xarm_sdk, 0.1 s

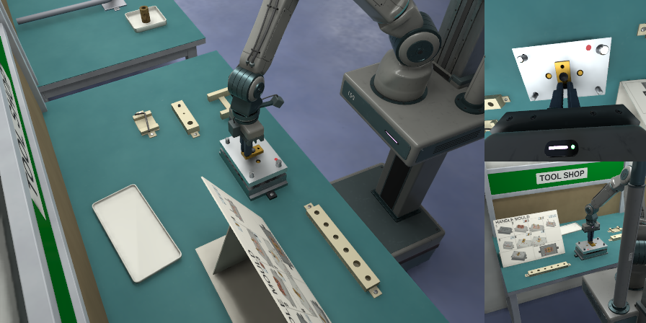R 556 -1 94, 0 0 -100, -5 100 0, 8. Base. Camera 884 725 943, -26 -61 -75, -91 41 -1
arm.set_servo_cartesian([556.5, -0.8, 94.1, 179.8, 0.2, -177.3])
arm.set_gripper_position(59)
base.move(0.0, 0.0, 0.0)

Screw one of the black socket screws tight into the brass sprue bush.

arm.set_servo_cartesian([556.7, 0.2, 94.1, 179.9, 0.2, -205.3])
arm.set_gripper_position(1)
